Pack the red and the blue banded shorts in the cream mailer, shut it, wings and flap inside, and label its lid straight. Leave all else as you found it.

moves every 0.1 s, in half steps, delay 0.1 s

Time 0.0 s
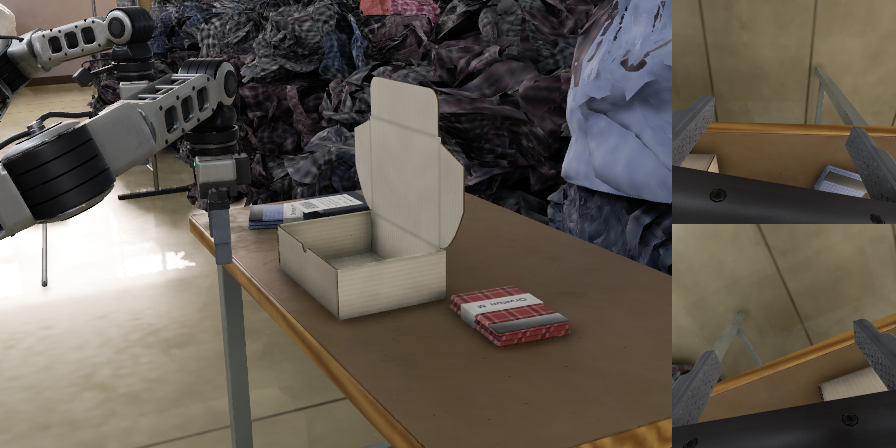C517 R458587517500600500480500598110e431544451 L415573604500600500480500598110e350535632

hold
R500496500 L500496500
R500484500e500484500 L500484500e500484500
R500470500e500468500 L500468500e500468500
R500456500e500458500 L500456500e500458500
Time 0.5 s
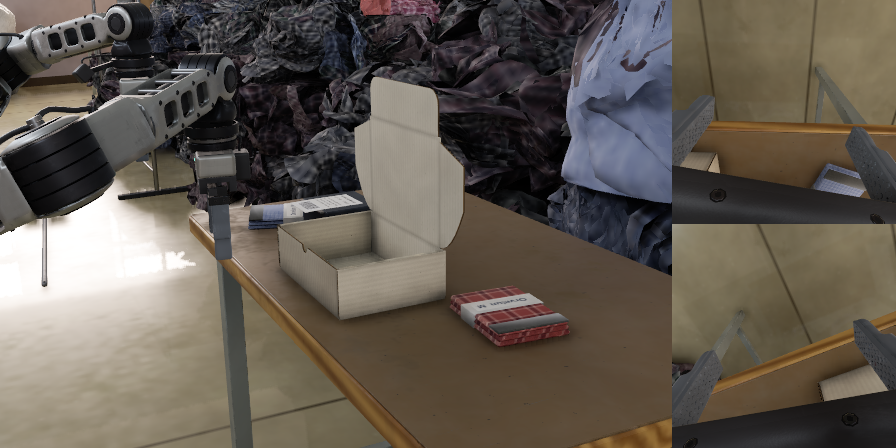C517 R458583517500600500480500598110e430540451 L415569604500600500480500598110e350531632

R500448500e499454502 L500448500e501454498
R500450500e499454502 L500450500e501454498
R500458500e500458500 L500458500e500458500
R500460500e500458500 L500460500e500460500
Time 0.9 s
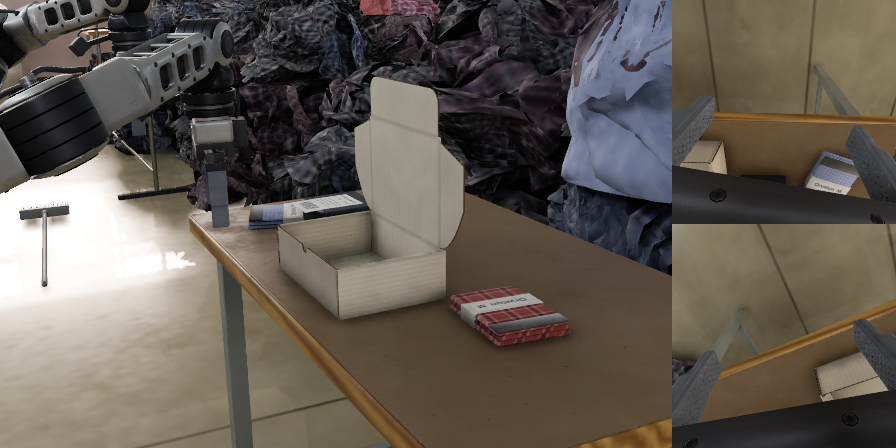C517 R458573517500600500480500598110e430531452 L415558604500600500480500598110e350521631

R500458500e500458500 L500458500e500460500
R500458500e500460500 L500460500e500460500
R500462500e500462500 L500462500e500460500
R500464500e500462500 L500462500e500460500
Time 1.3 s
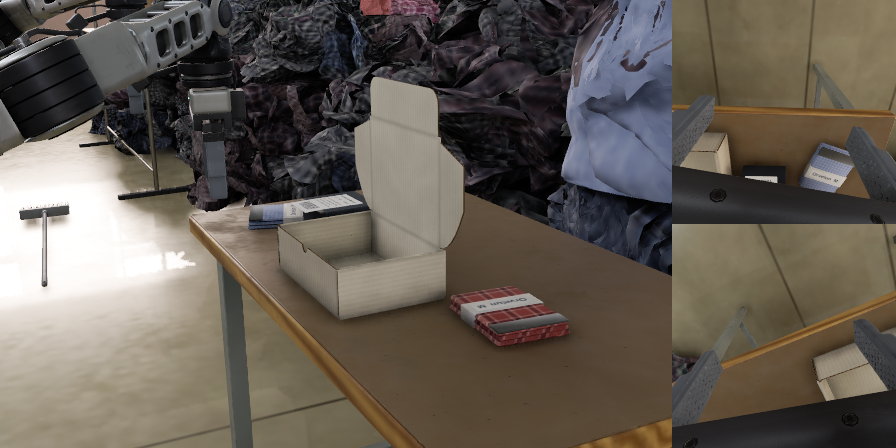C517 R458564517500600500480500598110e430522452 L415549604500600500480500598110e350513631

R500470500e501464498 L500470500e499464502
R500482500e502476496 L500484500e498474504
hold
hold
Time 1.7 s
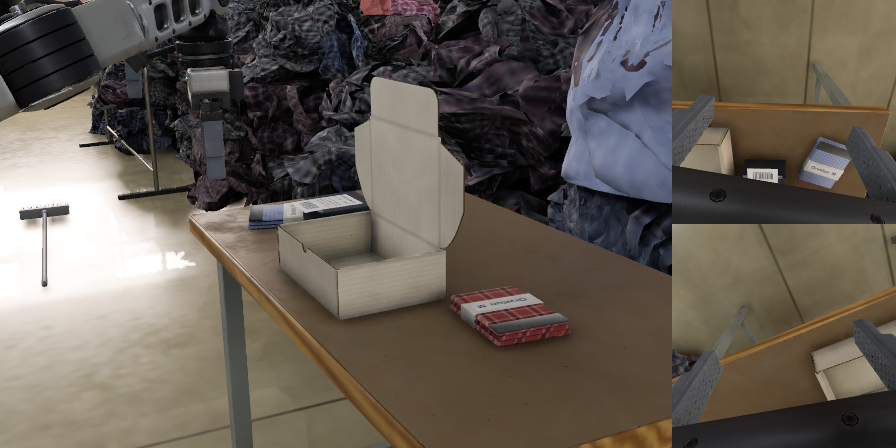C517 R458560517500600500480500598110e431516451 L415545604500600500480500598110e350507632

hold
R500498500
hold
R499506484500516500500 L503514508500504500500e503516508
R497516456498540499500 L508538520499510497500e504538520
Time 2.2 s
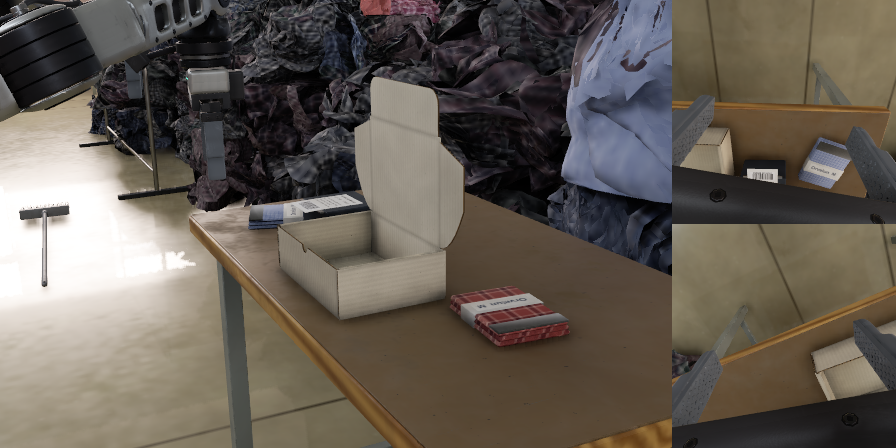C517 R458560517500600500481500598110e431517450 L415545605500600500480500598110e350508632

R495524429498556499500 L514562531499514497500
R494530412498562499500 L518578540499514497500
R492534403498562499500 L520588545502514496500
R493534401498560499500 L521590548502514496500
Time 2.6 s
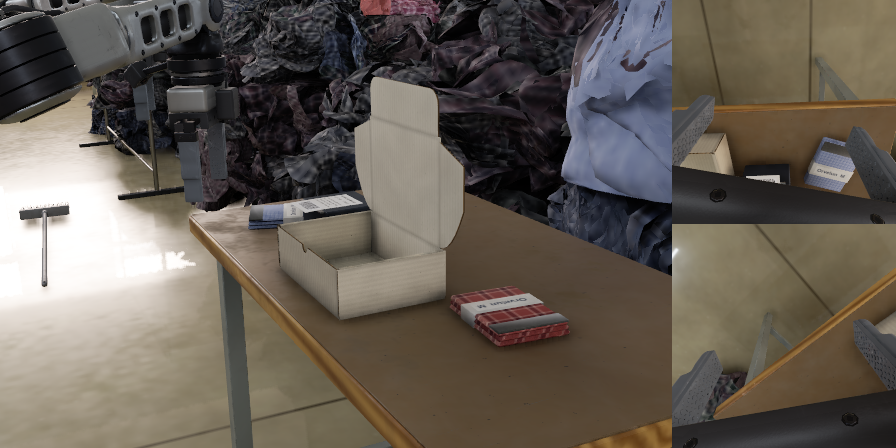C517 R457566500501600498523502597110e427519433 L418560612502600499490501599110e350518637

R492534398496560498500e464514418 L519590547500514496500e500554518
R492534398496562498500e458514422 L520590545500514496500e501554516
R493534401498562499500e456522425 L520588545502514496500
R494536399498560499500e454526431 L520584545502514496500
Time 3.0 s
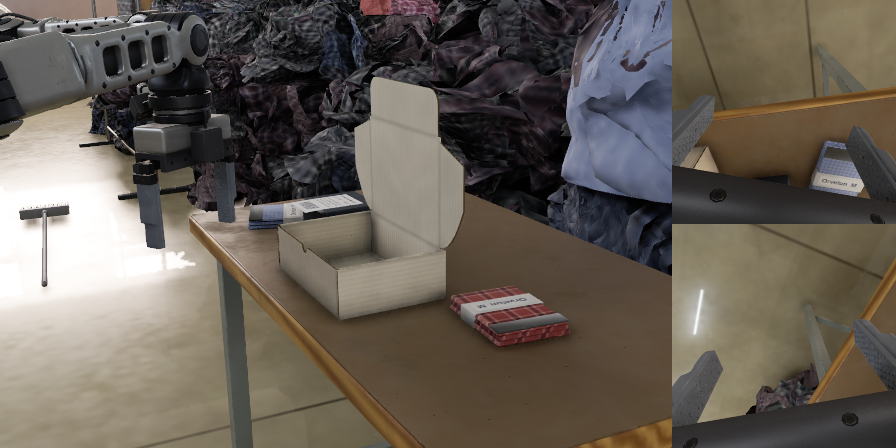C517 R455573478501600496564502577110e418523415 L422580622504600499501501600110e350529640

R493534401496560498500 L517572539500514496500e502530505
R491532404497560496500 L512558530500514496500e505528504
R494528417497560496500 L509536518502510496500
R495524433497560496500
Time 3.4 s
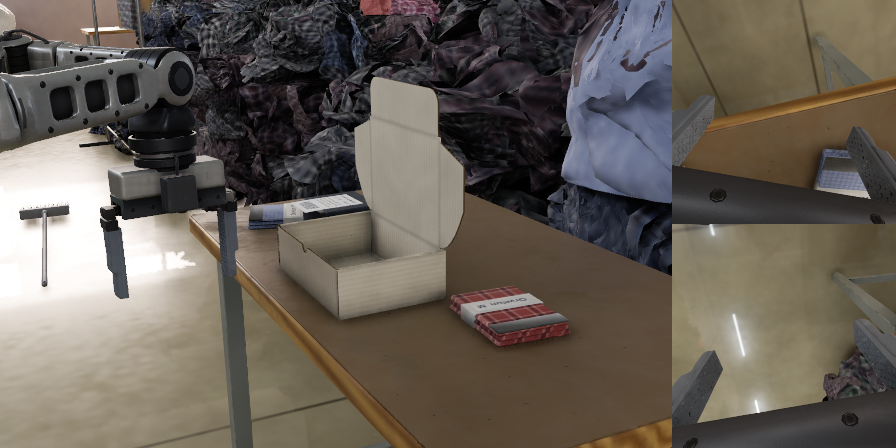C517 R454581457501600495592501540110e407529402 L426595630507600499511500599110e351534641

R498516459498544499500
R499506484498520499500
L499500502
hold
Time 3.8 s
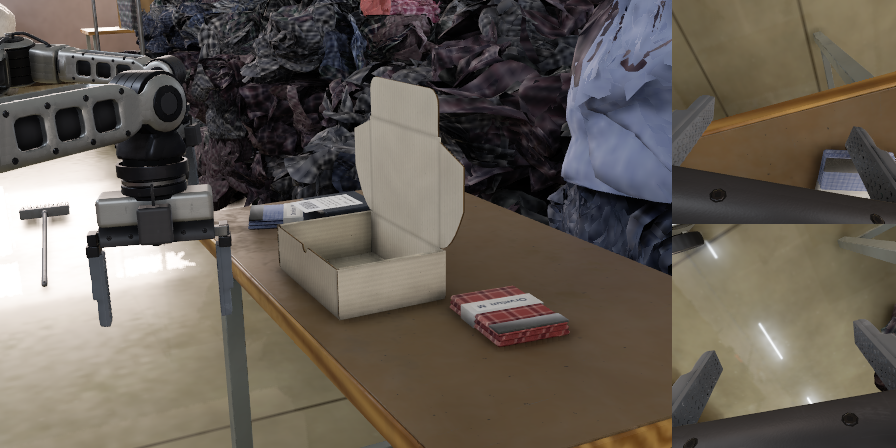C517 R453583450501600493599500515110e405531399 L426595630507600500512500599110e351534641

hold
B503500501
B513500505
B525500510
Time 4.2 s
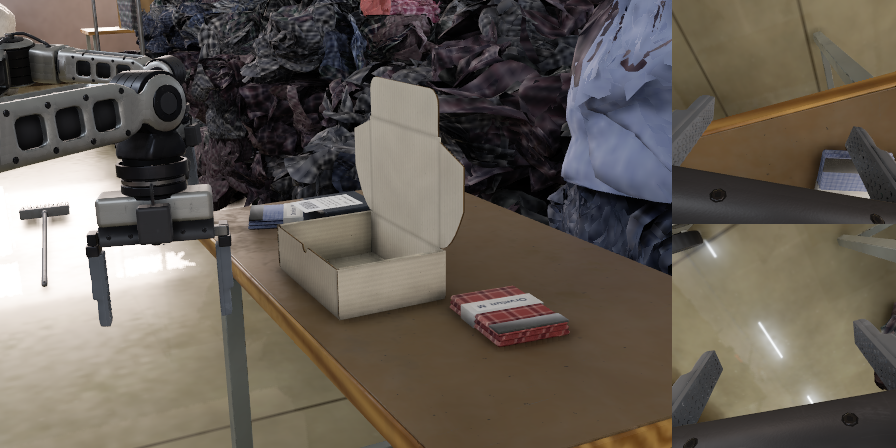C517 R454583450501600493599500515110e405531400 L426595631507600500512500599110e351534641

R504502502 B537500514
B547501518
B555501521
B561501523
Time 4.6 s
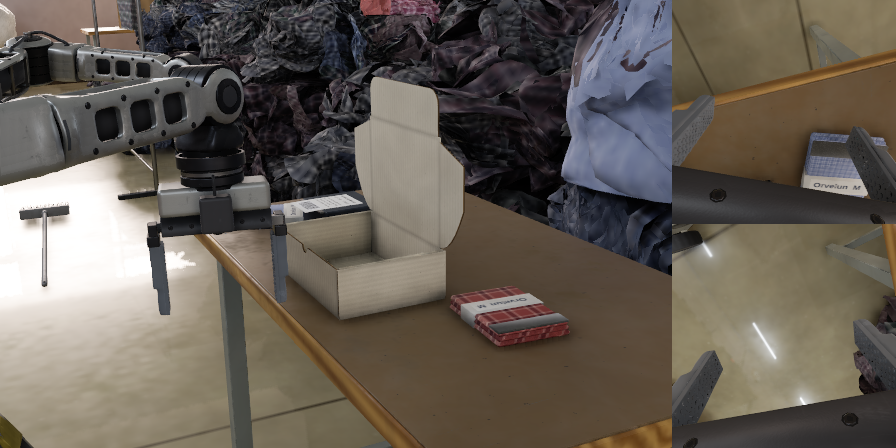C517 R474583459502600493598500520110e432531408 L437595639508600500507499600110e364534646

B564501524
B563502525
B561502524
B556501522
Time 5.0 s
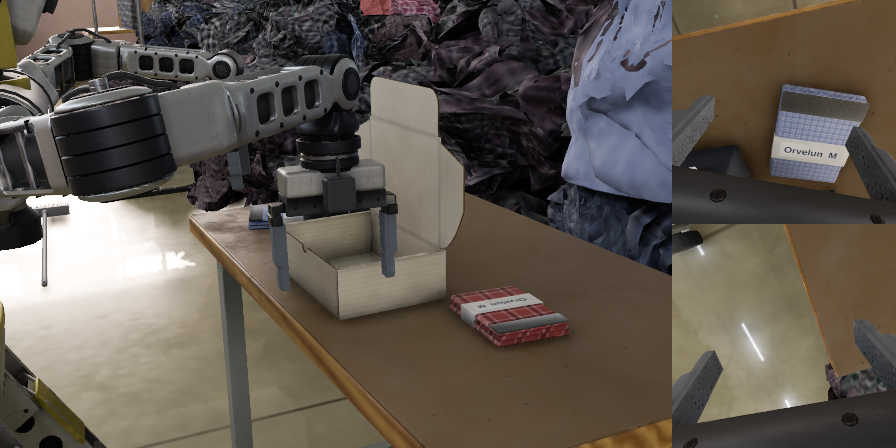C517 R504583476502600493596500527110e466531422 L455595652507600500500500600110e381534654

B549501518
B539501515
B528500511
B516500507
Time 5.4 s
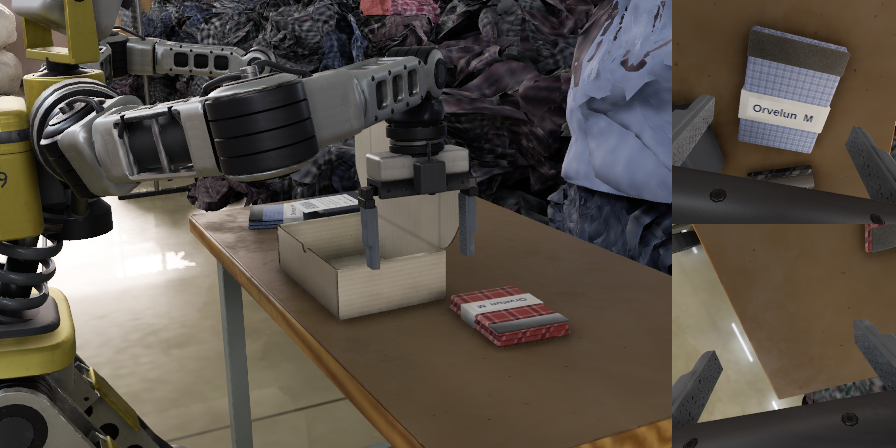C517 R526583490502600493595500532110e488531433 L467596663507600501494500600110e392534660

hold
hold
hold
hold
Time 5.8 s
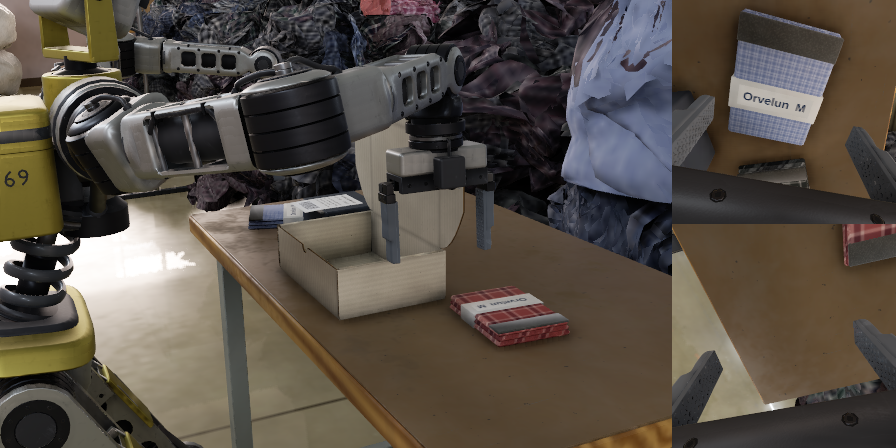C517 R528583492503600493594500533110e489531433 L468595664507600501494500600110e392534661

hold
hold
R522500524 L501530498
R546500547 L503558495500502500500
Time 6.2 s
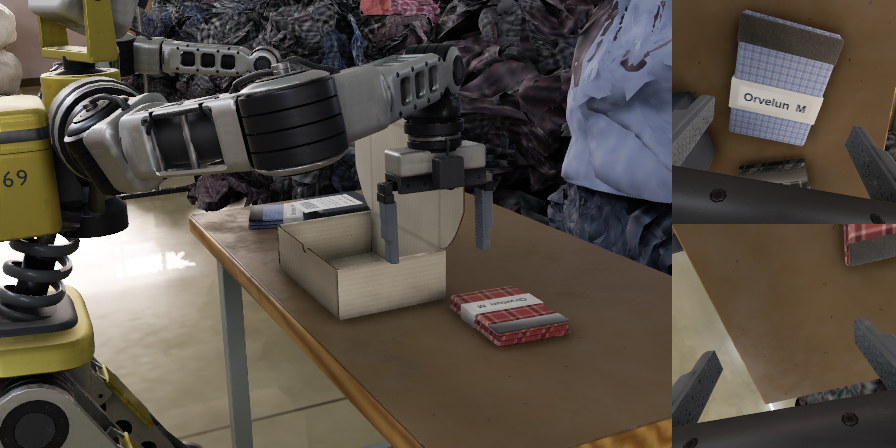C517 R528583492503600493594500533110e491530435 L468596664507600501494499600110e392534661

R565500567 L504568495
R572500577 L502558496
R578500582 L501536498
R578504582500502500500
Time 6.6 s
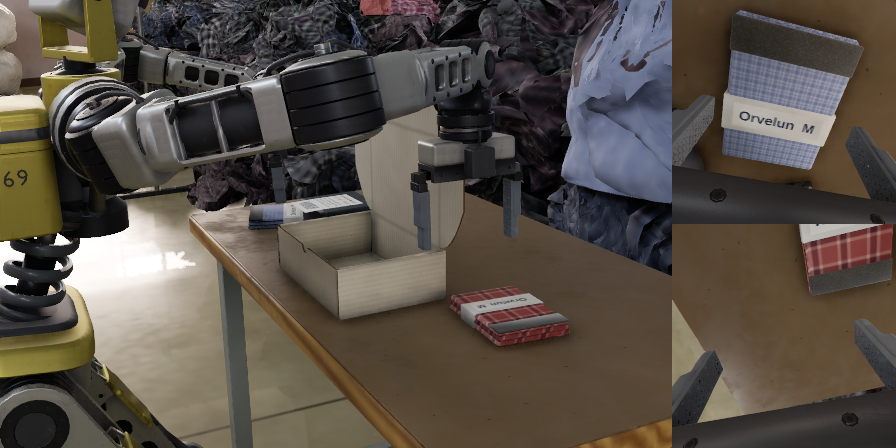C517 R543583507502600493594500533110e503528454 L468609663507600501494500600110e395537661

R564528580e536504600
R549558573
R529584554
R512598535
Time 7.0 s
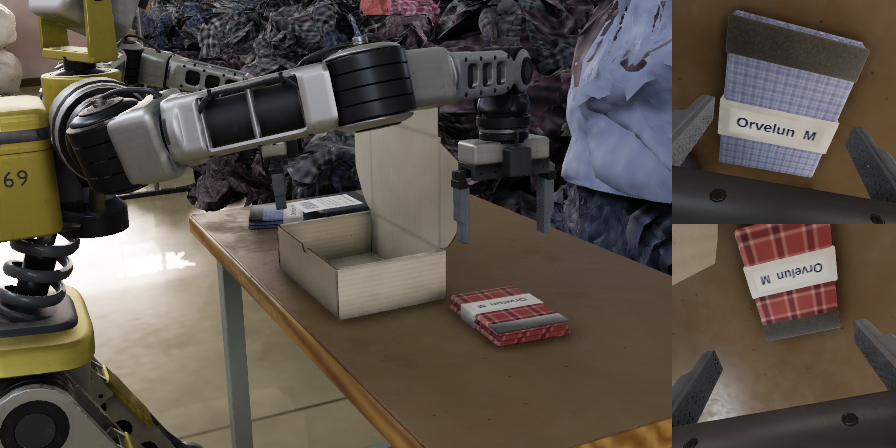C517 R555592524501600493595501532110e509532473 L469610663507600501494499600110e395537661

R505590518
R502570505
R500540500
hold
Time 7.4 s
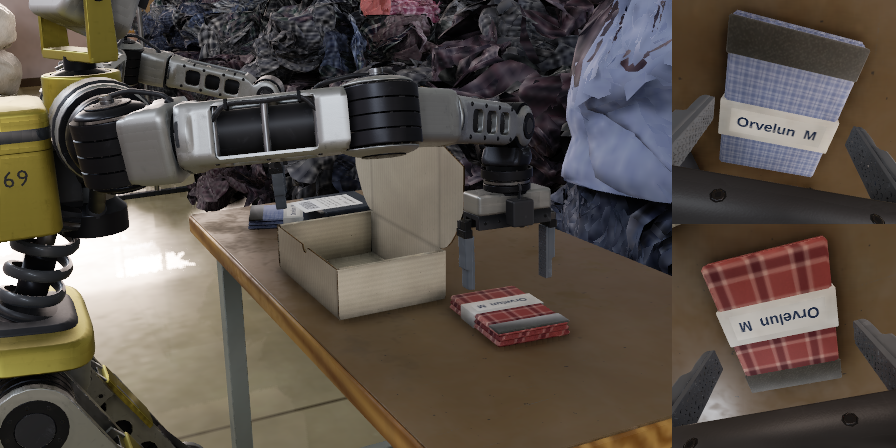C517 R556608527502600493595501532110e510539476 L469610663507600501495500600110e395537661

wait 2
R500500500
hold
R498506495503502495500 L504504495504502500500
R494514484505502485500 L514512489513502502500
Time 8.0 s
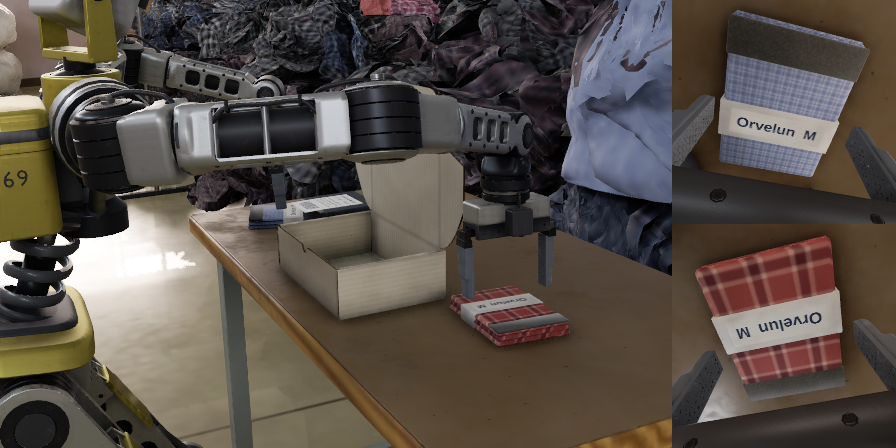C517 R556610527503600493595500532110e510539475 L469610663507600501495499600110e395537661

R493520483505502485500 L516520490514502503500
R497524492 L508524497
R505520503501500498500 L501522507
R511510505 L498512513
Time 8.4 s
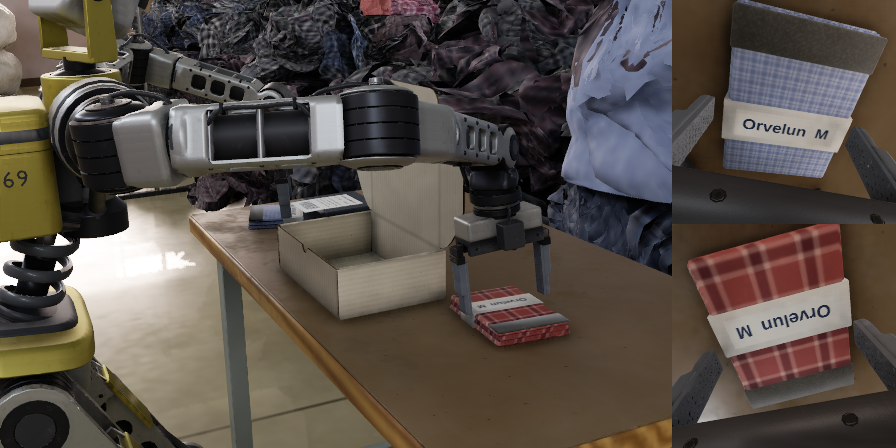C517 R555614524510599496595491531110e509540469 L471613662506599508496492600110e399537661

R513502504 L499502515
R516500503498500504500 L499500515496498498500
R513502504498500508500 L500502513492498498500
R511504505497500510500 L500504513489500499500
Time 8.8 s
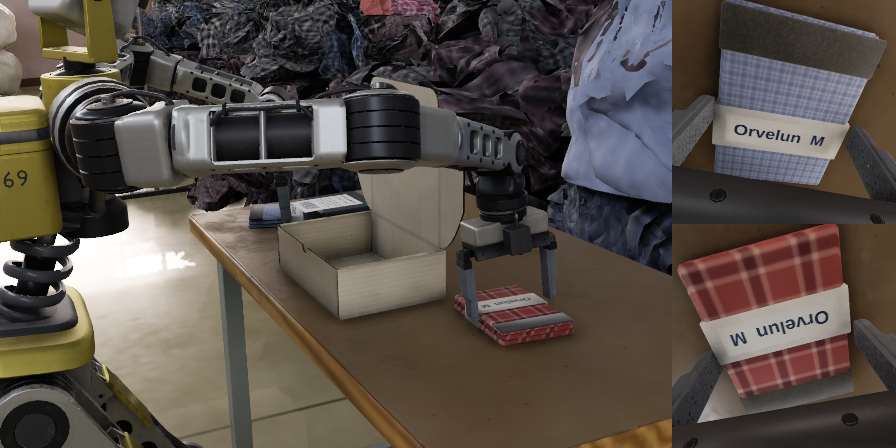C517 R558615525509600495595493531110e510542474 L471615665507600506495494600110e399538661

R510508503497500510500 L499508511491500500500
R510512503 L497514510493500501500
R506518501498500504500 L499516506
R504518502 L500516504
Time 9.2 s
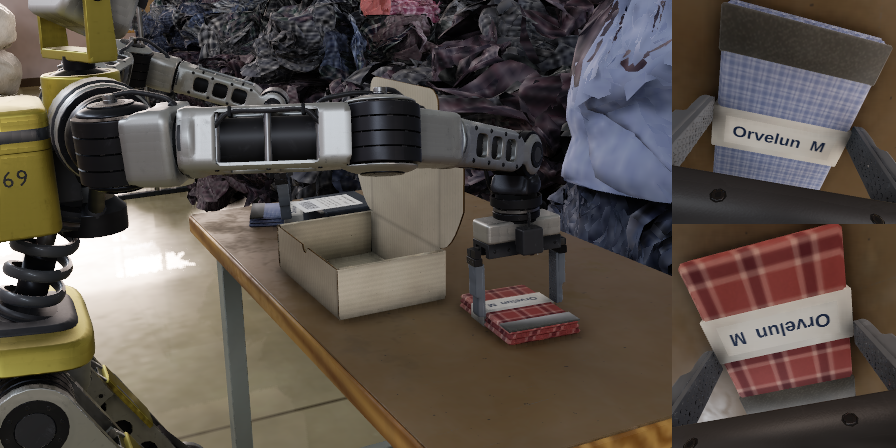C517 R560616526503600494595499531110e511544479 L471617667507600500495500600110e399539661

R502516501 L501514503
hold
hold
hold
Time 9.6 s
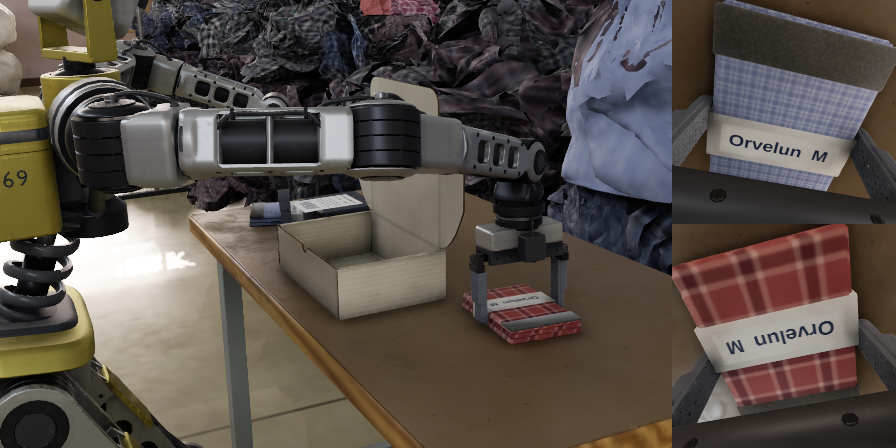C517 R561619526502600494595500531110e511545479 L471619668507600500495500600110e400539661

hold
R500500500500500500478 L500500500500500500478
hold
hold
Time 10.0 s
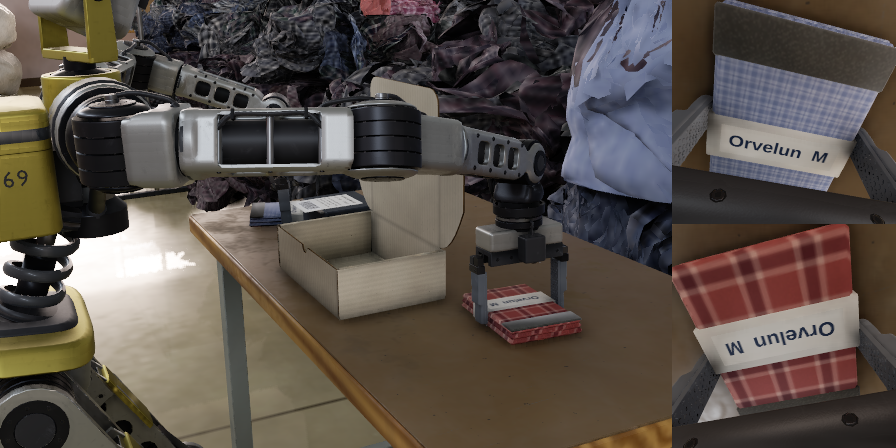C517 R561619526503600494595499531107e511545479 L471619668507600500495500600106e400539661

hold
hold
L500500500
R501484498 L500484500500504500500
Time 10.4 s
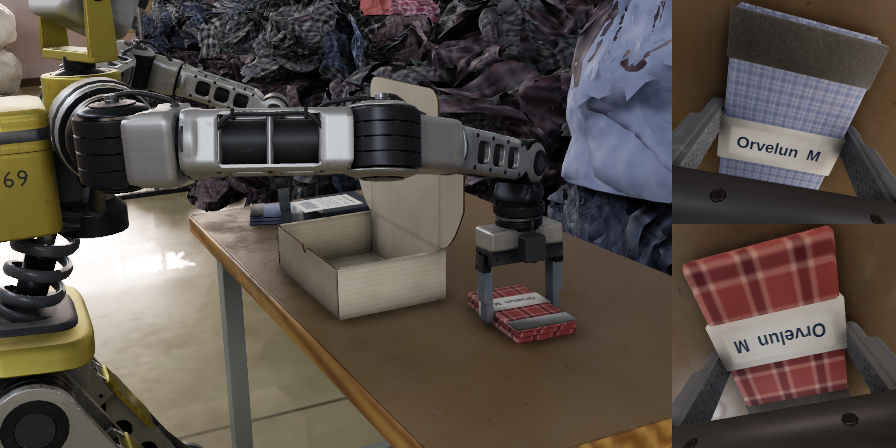C517 R561619526503600494595499531092e511545479 L471619668507600500495500600092e400539661

R503454493 L500456500500508500500
R511430472 L502428496500522500500
R520428441 L502410487500544500500
R502438423 L507414463499558502500
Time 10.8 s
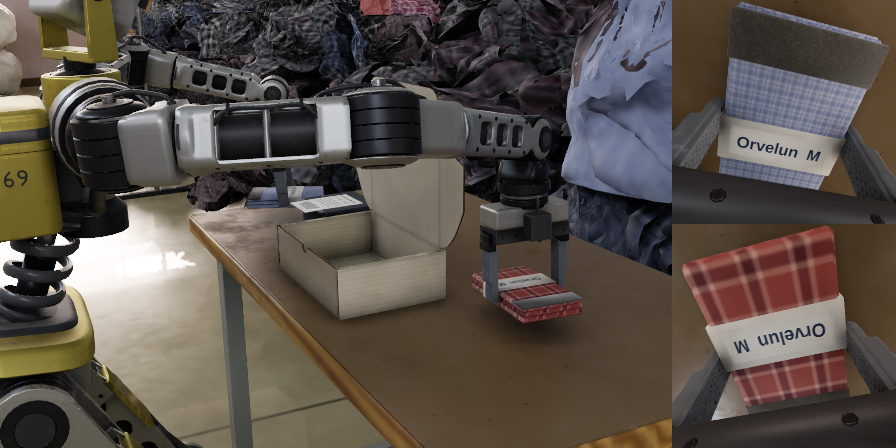C517 R563606520503600494595499531092e510539474 L471605666507600499514500599092e397537661

R461450425499498502500e478462413 L513436433499560502500
R426462437 L520460409500562500500
R403472453500498500500 L522478400500562500500
R391480472499498502500 L521488397500560500500e541482493
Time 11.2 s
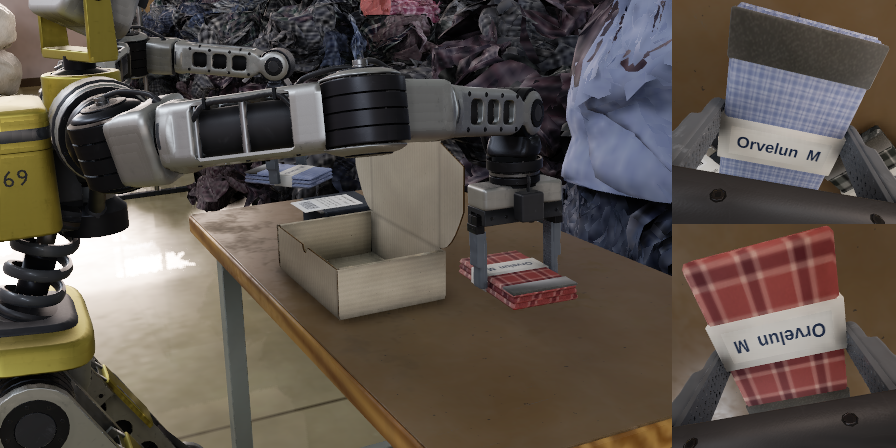C517 R549598506503600494595499532092e503533453 L475595649505600497557500582092e401533661

R387482494499498502500 L520490399498560499500e545480491
R397484528499498502500 L517492410498560499500e543482490
R418490567499498502500 L514494429498562499500
R439494597499496502500 L511494454496548498500
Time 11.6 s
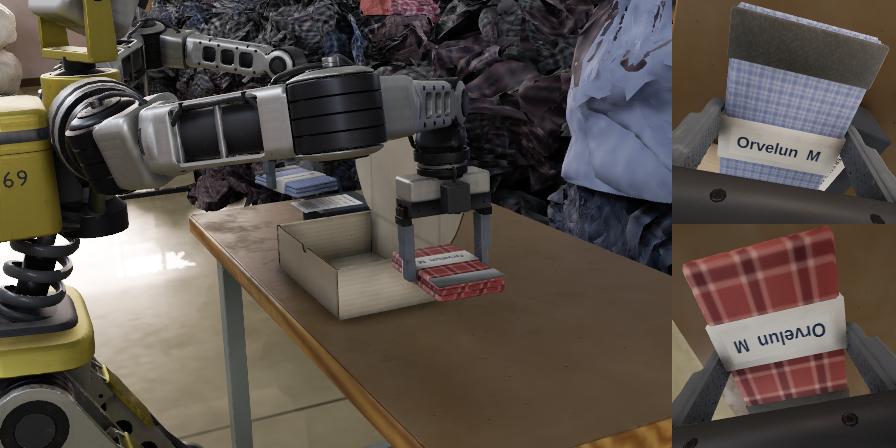C517 R528594511503600494594499534092e500531448 L478593629503600494588500547092e410530658

R452498608e535480584 L505498480498522499500
R457498610 L500500496
R459496611500498500500
R459498611
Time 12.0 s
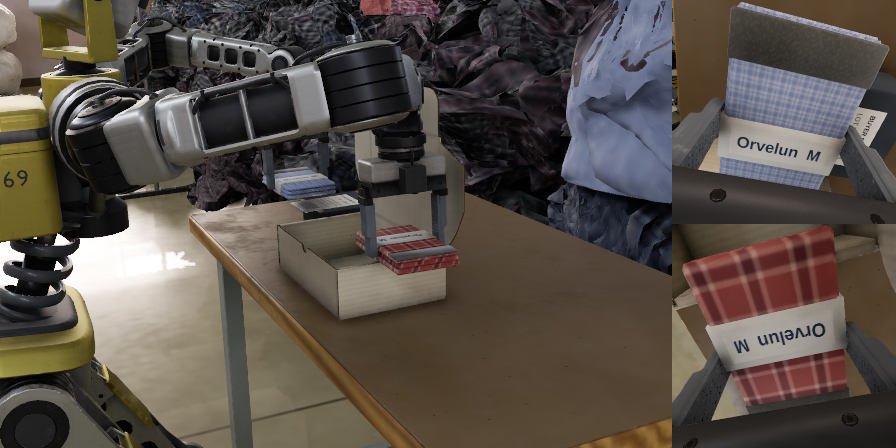C517 R518594535503600493593500536092e507527468 L479593627503600493592500538092e412530658

R460498610502498501500
R460498610502496501500
R461498608e496494605
R465498594
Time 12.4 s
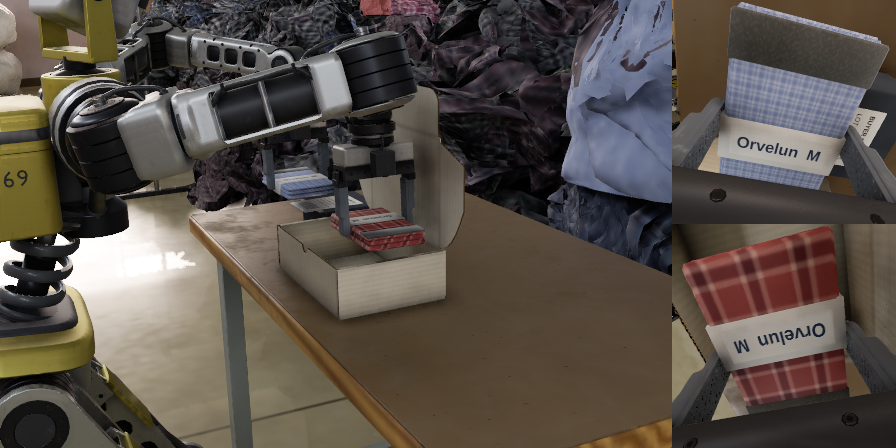C517 R510594559502600493593501537092e509527491 L479593627503600493592500539092e412530658

R472498575501498498500
R483498549
R492498521502498501500
hold
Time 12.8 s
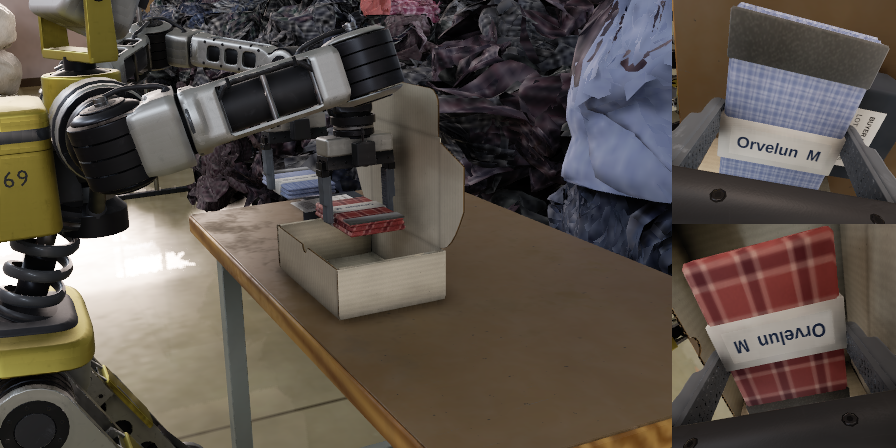C517 R505593570503600493592500539092e507527503 L479593627503600493592500539092e412530658

hold
R500500500
R500514500
R498538499
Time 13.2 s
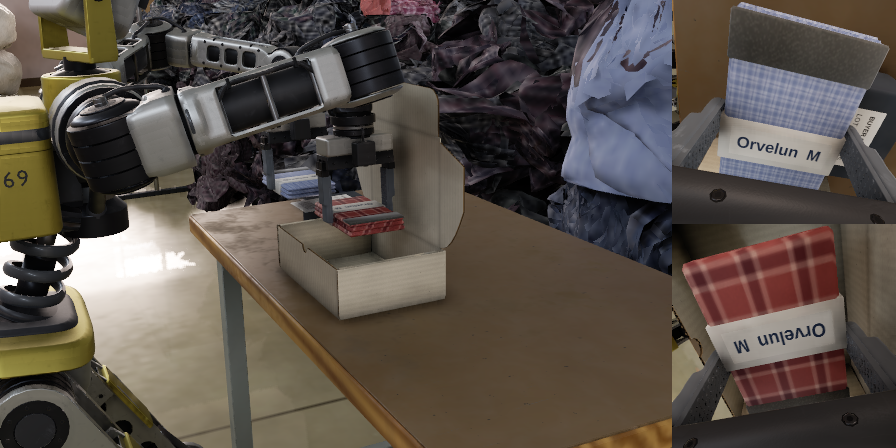C517 R505594570502600493592500539092e507528502 L479593627503600493592500539092e412530658

R498560499
R500570500
R500570500
R501566498
